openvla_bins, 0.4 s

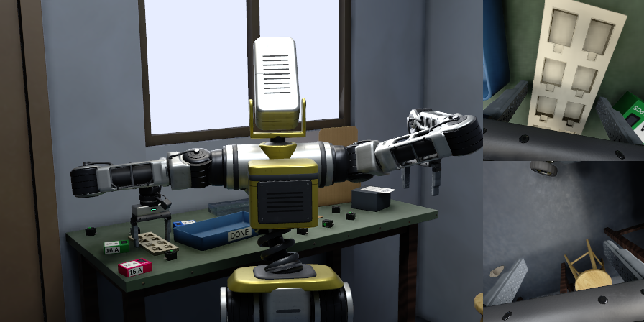R 537 81 1726, 3 99 16, -46 -14 88, 110. L -288 255 1848, 3 99 16, -85 11 -52, 98. Base. Camera 557, -3 -99 -16

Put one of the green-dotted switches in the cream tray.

128 128 128 128 128 128 255 152 73 132 137 142 124 135 128 128 128
